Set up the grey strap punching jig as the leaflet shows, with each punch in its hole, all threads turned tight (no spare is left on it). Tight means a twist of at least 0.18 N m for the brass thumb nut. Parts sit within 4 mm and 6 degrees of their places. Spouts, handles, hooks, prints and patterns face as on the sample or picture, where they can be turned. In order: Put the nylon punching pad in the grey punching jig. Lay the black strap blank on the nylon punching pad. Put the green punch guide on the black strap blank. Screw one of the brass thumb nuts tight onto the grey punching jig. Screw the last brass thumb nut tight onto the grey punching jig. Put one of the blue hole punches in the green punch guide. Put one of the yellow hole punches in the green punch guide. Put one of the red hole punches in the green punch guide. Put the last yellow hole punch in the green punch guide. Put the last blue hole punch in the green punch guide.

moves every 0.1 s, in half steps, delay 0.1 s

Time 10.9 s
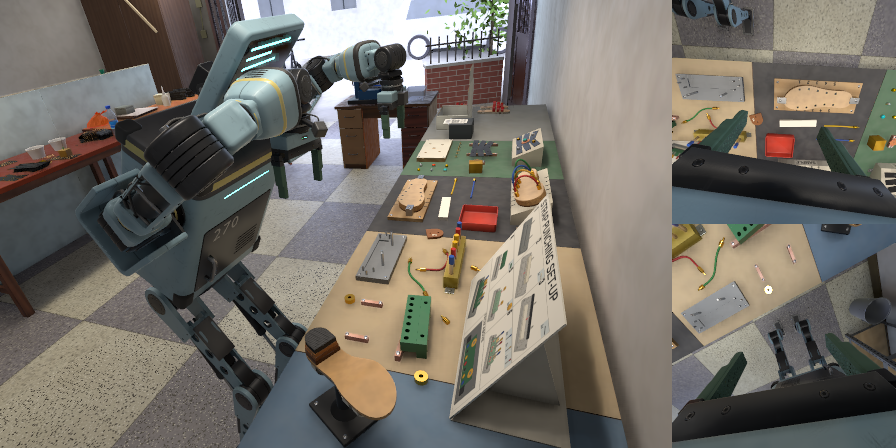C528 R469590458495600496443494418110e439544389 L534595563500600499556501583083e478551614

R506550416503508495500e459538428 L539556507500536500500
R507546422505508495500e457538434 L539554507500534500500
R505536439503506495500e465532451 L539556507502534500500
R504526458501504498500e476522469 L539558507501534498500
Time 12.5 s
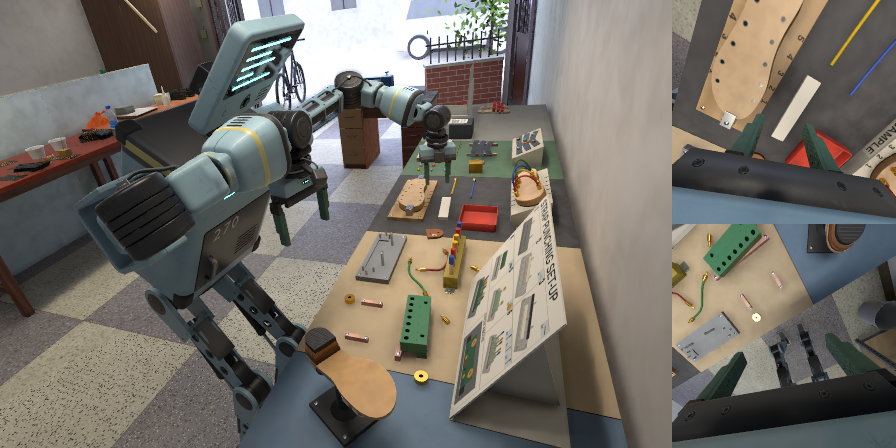C528 R471602437500600500437500422110e429554373 L569644569499600500600501491054e504564598

L530548505500530498500
L521538503500524498500
L511520501
L502506501500504500500
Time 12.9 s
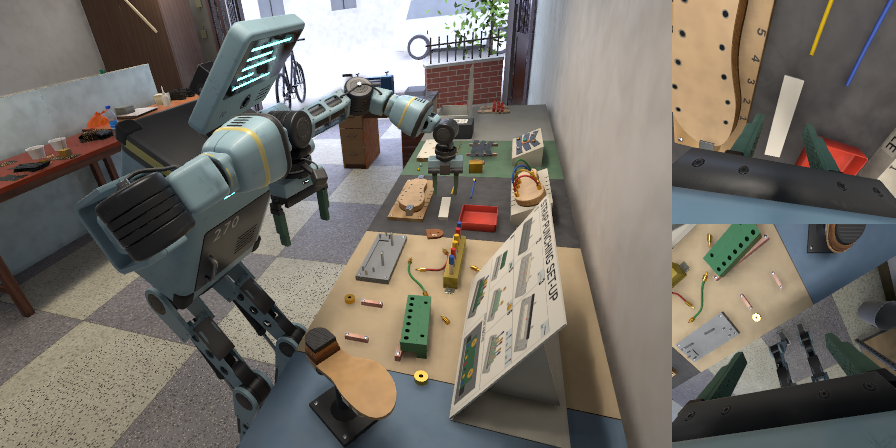C528 R471602437500600500437500422110e429554373 L574653570500600500596500471054e508567594

L500498500500500500500
hold
hold
hold
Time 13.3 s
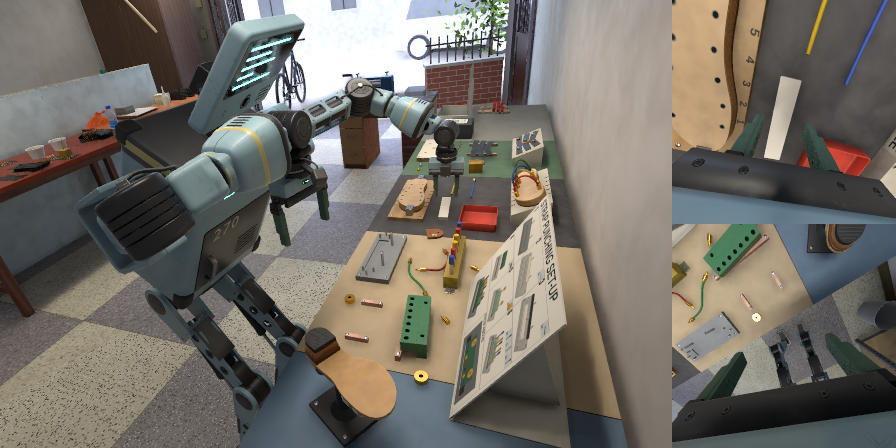C528 R471602437500600500437500422110e429554373 L574654570500600500595500470054e508567593

L500500500
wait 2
L496510491
L491520482
L491530480
L492538483
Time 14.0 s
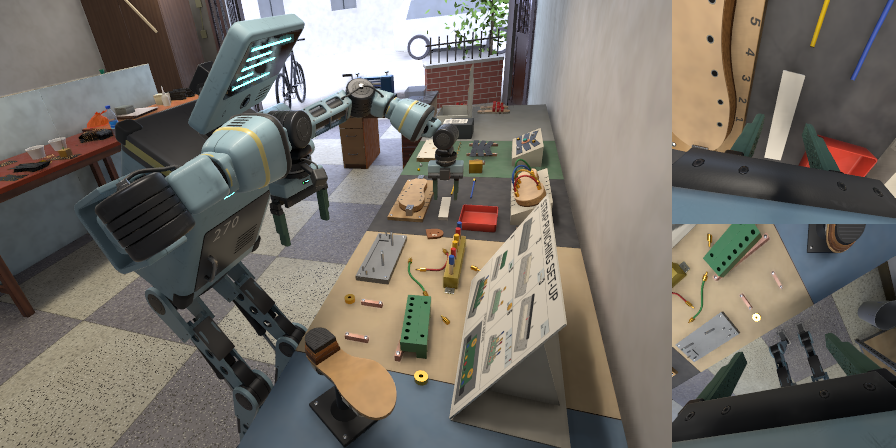C528 R471602437500600500437500422110e429554373 L573658567500600500595500470054e509568592

L496536491
L499528496
L500514500
L500504500
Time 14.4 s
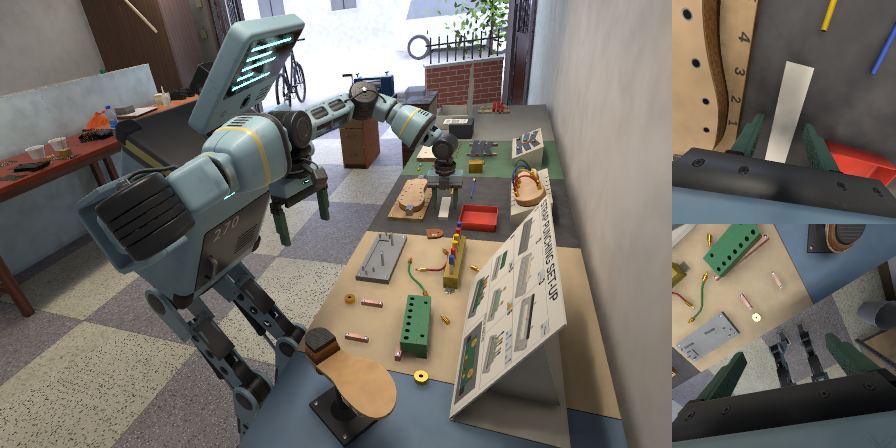C528 R471602437500600500437500422110e429554373 L572664566500600500595500470054e511570591

hold
L500500500500500500473
hold
hold
hold
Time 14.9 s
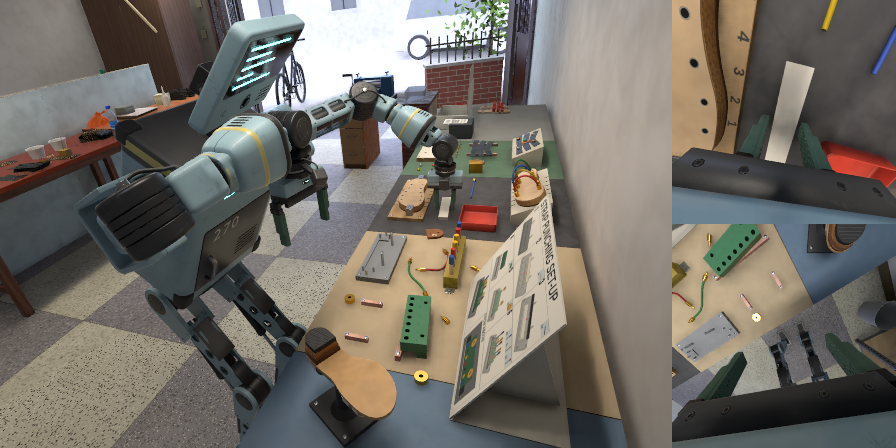C528 R471602437500600500437500422110e429554373 L572664566500600500595500470034e511570591

hold
hold
L500480498500500500495
L497458495
L485440475
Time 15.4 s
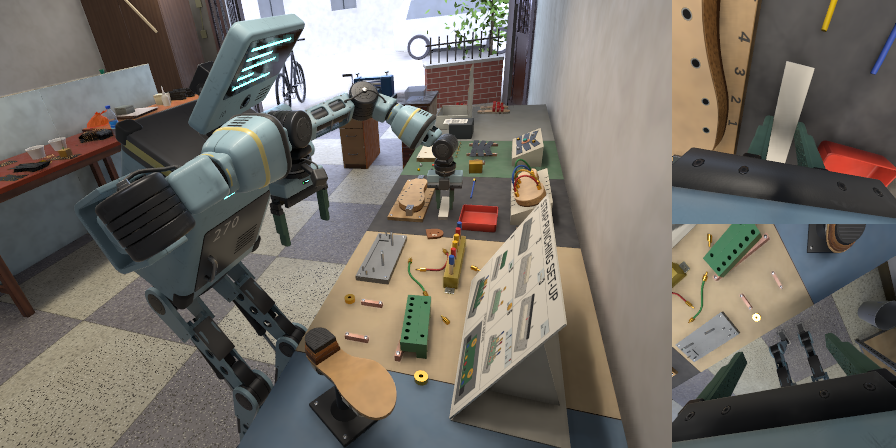C528 R471602437500600500437500422110e429554373 L572662566500600500595500470030e510570591

L471434451500502500500
L462442431
L455460418500502502500
L452474413500502502500e504464474
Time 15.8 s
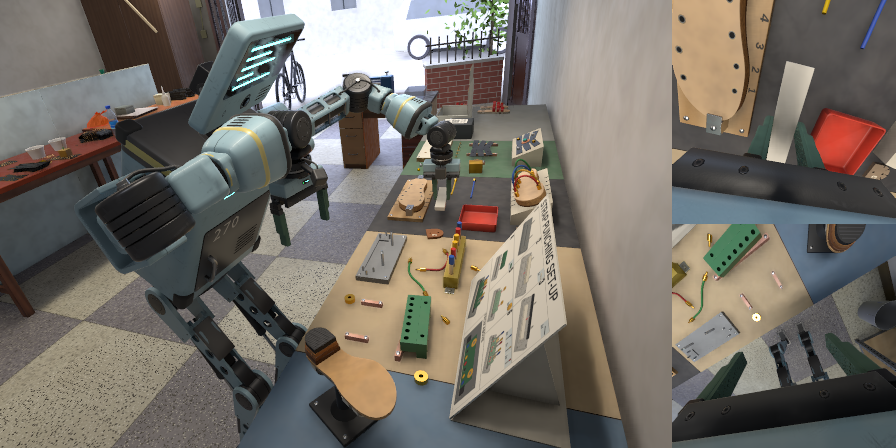C528 R471602437500600500437500422110e429554373 L567649556501600500595499469030e507563593

L450482414e507466469
L446486415500502500500e507470469
L440486418e506472468
L436486423498502500500e502470468
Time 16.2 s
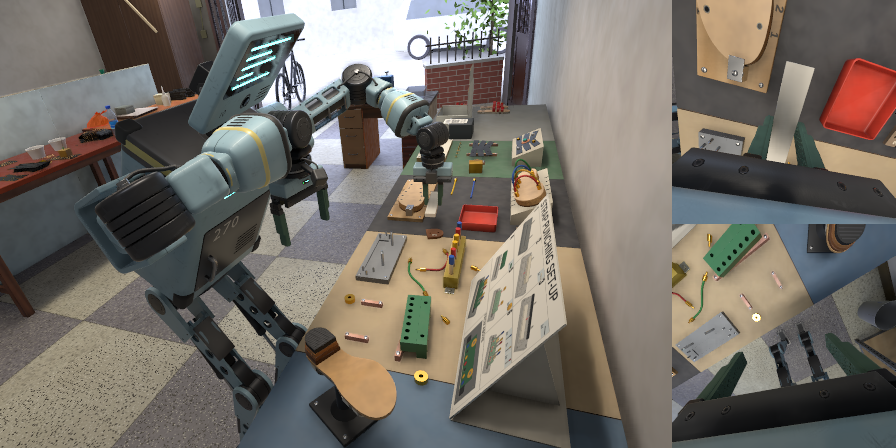C528 R471602437500600500437500422110e429554373 L556645537500600501595500468030e509555586

L432484424
L425484430
L422486435500502500500
L416488443e501482473
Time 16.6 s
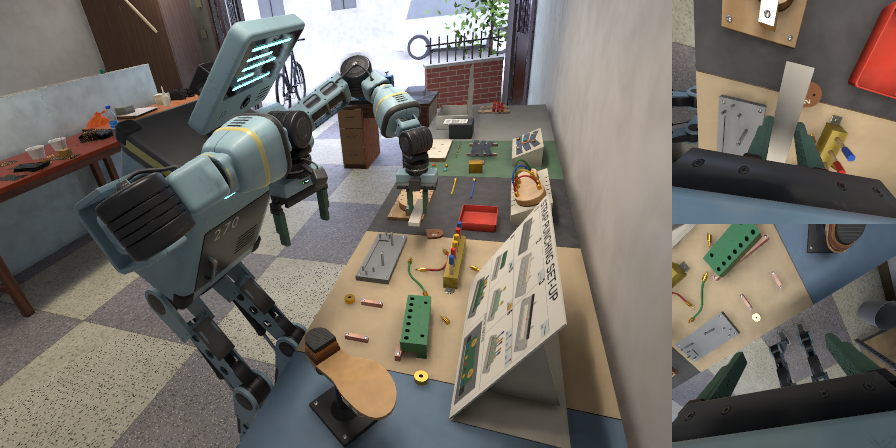C528 R471602437500600500437500422110e429554373 L541641520500600500595500467030e509548579

L414490445499502502500e506496482
L415500449499502502500e514510482
L416516451e522518472
L428542458500502500500e533542467
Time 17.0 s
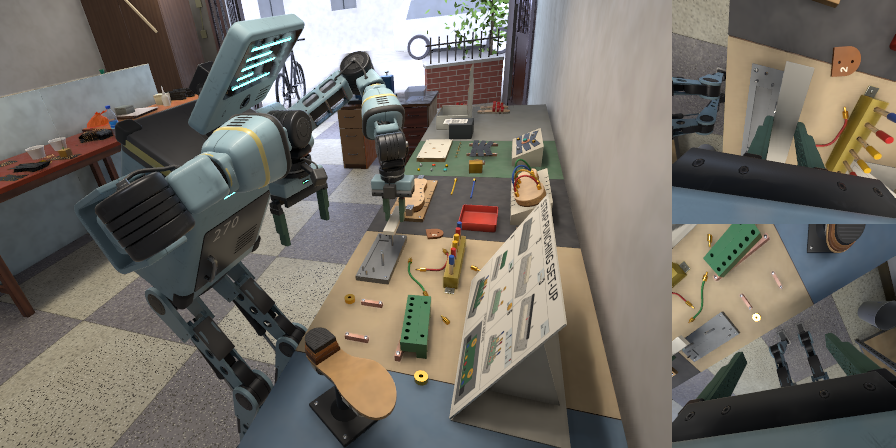C528 R471602437500600500437500422110e429554373 L522640508500600500594500466030e510546573

L447560468500504500500e538566472
L470560481e532566480
L488546493e518540491
L498526499498500500500
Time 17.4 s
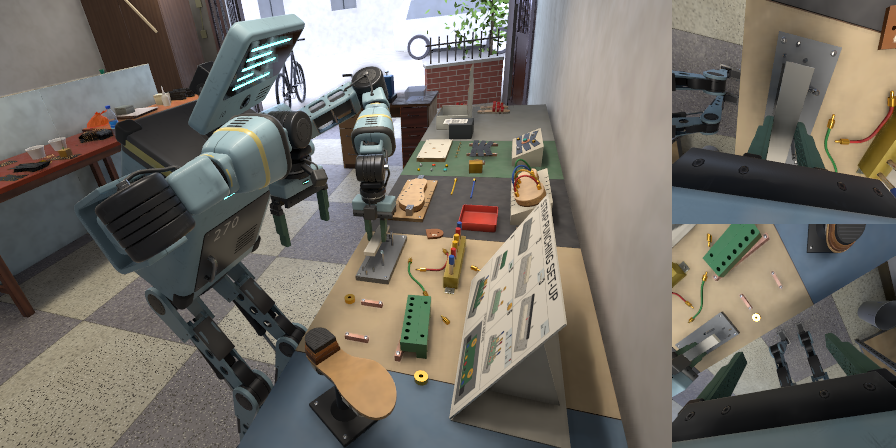C528 R471602437500600500437500422110e429554373 L510652501500600500593500464030e518559566

hold
hold
hold
hold
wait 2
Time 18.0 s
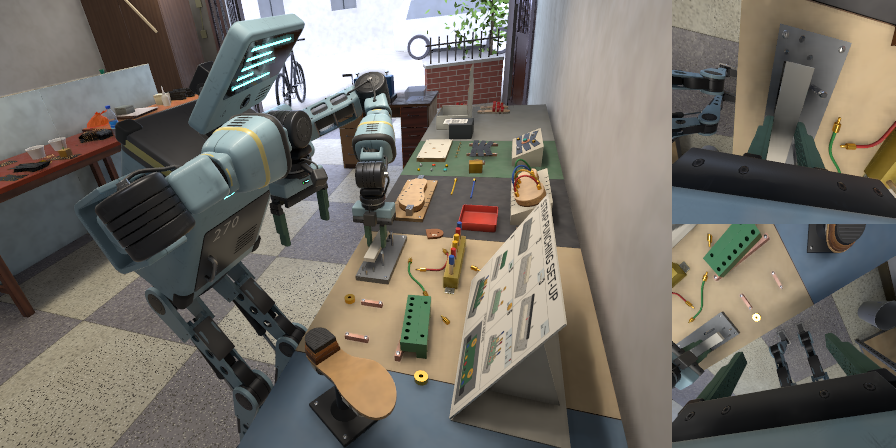C528 R471602437500600500437500422110e429554373 L509654501500600500593500464030e519560566

L499510502506498507500
L497520505512498514500e511524485
L497526503509498510500e512536489
L500524500e508528498
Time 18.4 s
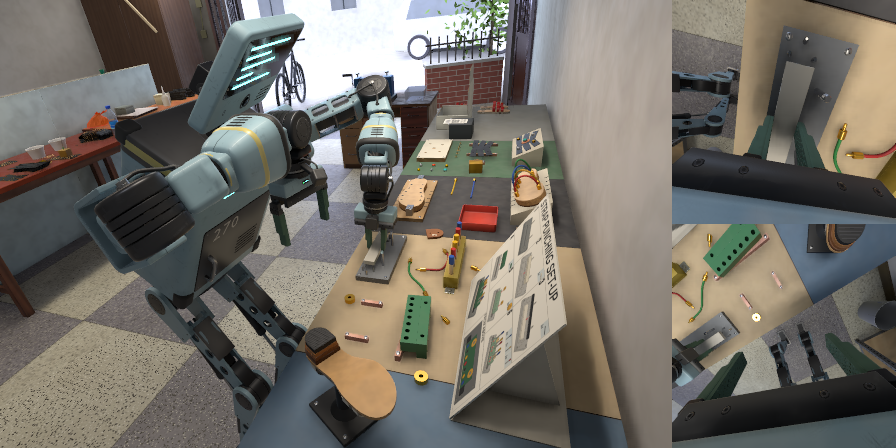C528 R471602437500600500437500422110e429554373 L509657501494600505593507465030e520562564

L501516498e504516499
L504506491
L502506493494500493500
L501506498488500484500
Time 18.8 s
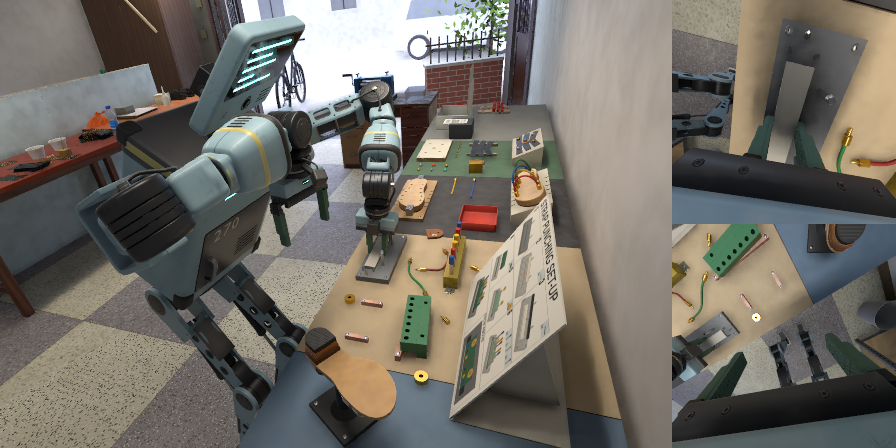C528 R471602437500600500437500422110e429554373 L509660501494600505593508465030e521567563

L500506498491500488500
L500504500
hold
hold
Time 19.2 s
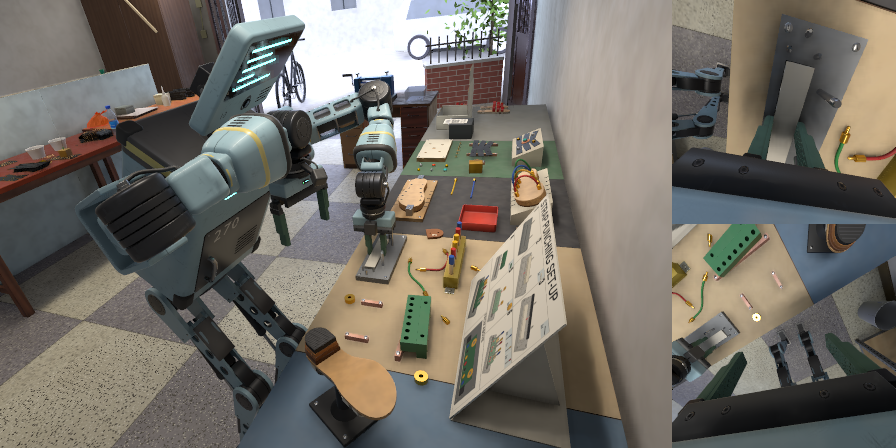C528 R471602437500600500437500422110e429554373 L509661501500600500594500465030e520566565

hold
L500502500500500500513
hold
hold
hold
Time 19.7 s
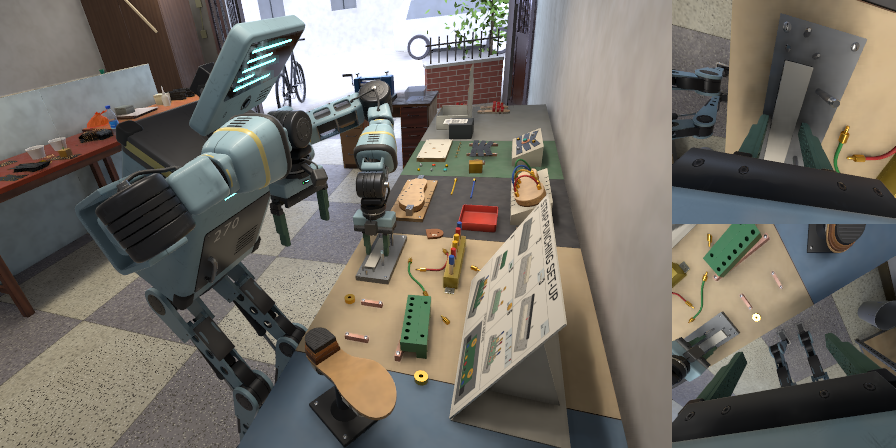C528 R471602437500600500437500422110e429554373 L510661500500600500594500465043e520566565

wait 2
R501504477500500500465 L501484504
R502508450 L508464508
R505512420e458520463 L530446519
R506516402e444524456 L549436533
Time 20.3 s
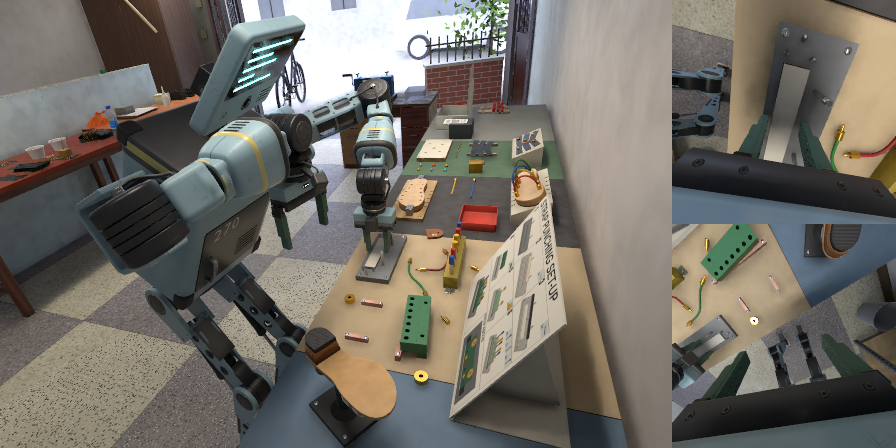C528 R471603432500600500437500422093e426556370 L510657501500600500594500465043e519564567

R506518393e440528457 L562432540
R508520391 L564434544
R508518391 L564436544e474498554
R507518389 L566436543
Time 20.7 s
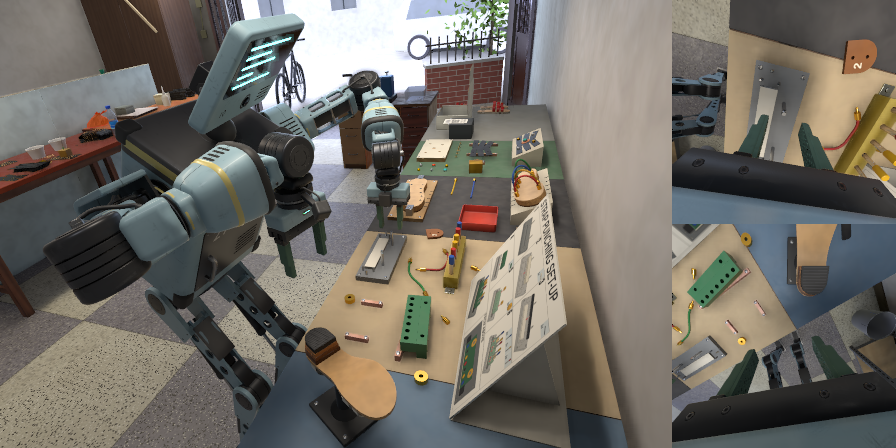C528 R473608406499600500437500422075e411564360 L524641511500600500594500465043e512560584

R506518391 L566436541
R506518393 L561442538
R506518391e466514488 L549454531
R506518391e475510492 L532470521
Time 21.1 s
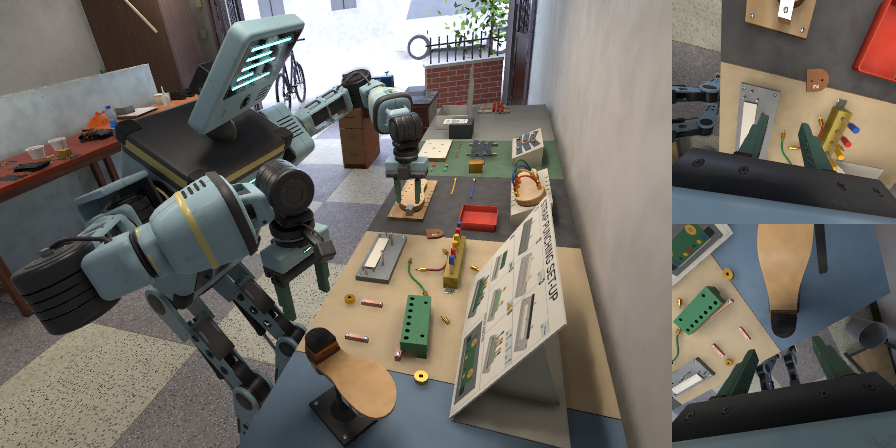C528 R474611385499600500437500422075e404569356 L537629519500600500594500465043e509559589

R508516391e482510494 L515486511
R508518391 L505496503
R508518391
R508524393
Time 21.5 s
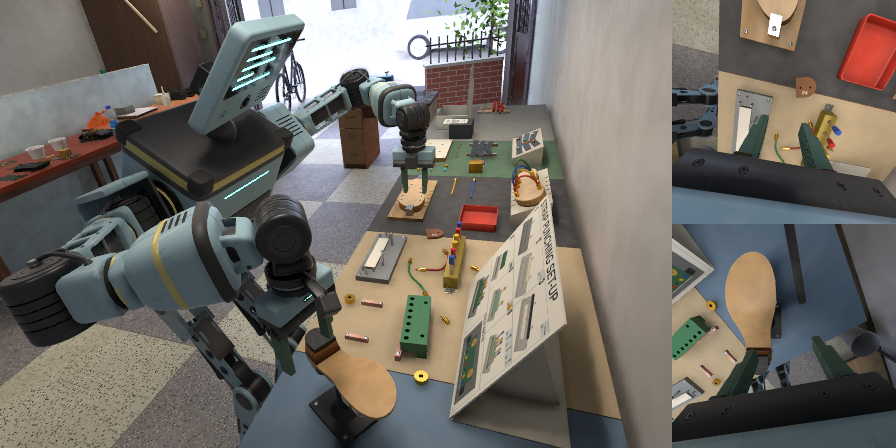C528 R476615361499600500438500422075e400571355 L541625522500600500594500465043e508559590

R507540403
R506560418
R507584445498500499500
R505600472
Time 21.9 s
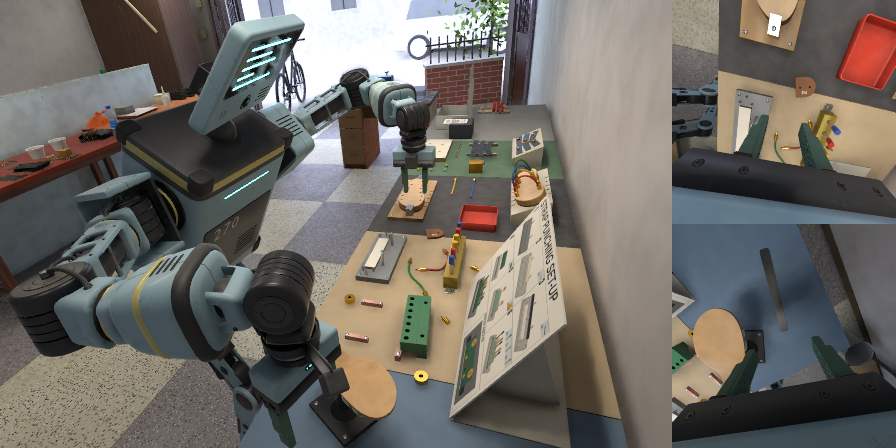C528 R477624339499600500437500422075e402576355 L541625522500600500594500465043e508559590

R503606489e506534499
R503602497
R502584501
R500560502
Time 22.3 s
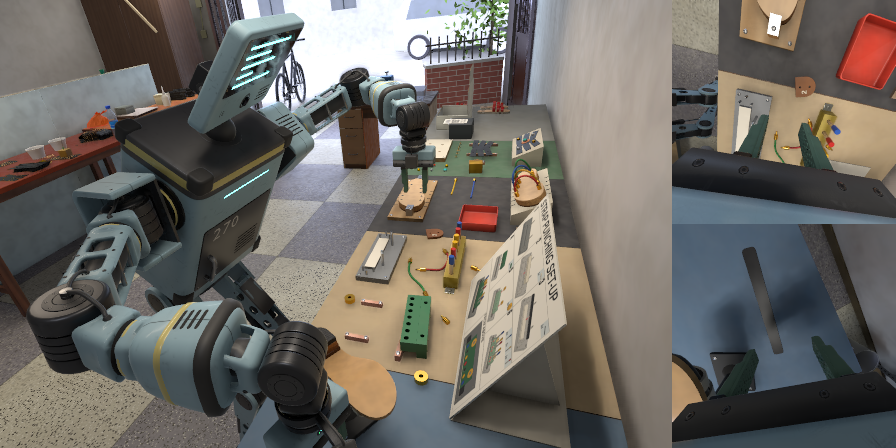C528 R477647335500600500438500422075e403583354 L541625522501600500594500465043e508558590

R500528500
R500508500
hold
hold
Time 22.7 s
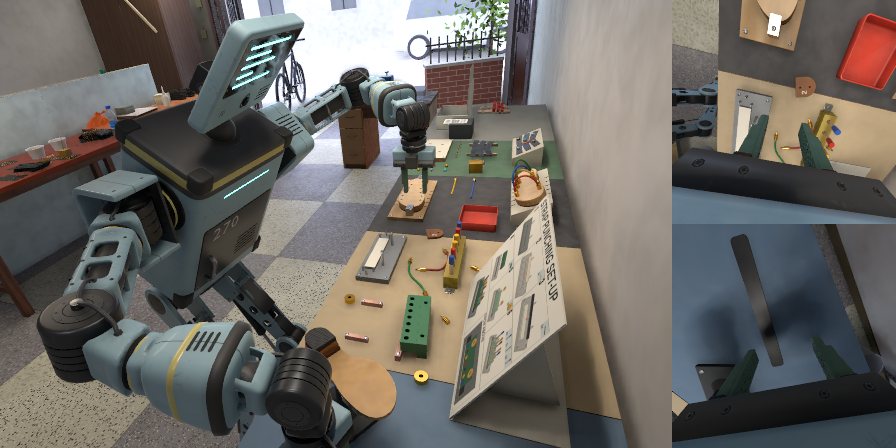C528 R477655336500600500438500422075e403587355 L541625522500600500594500465043e508558590

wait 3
R511506493
R523514486
R534524481
R539530476502500500500
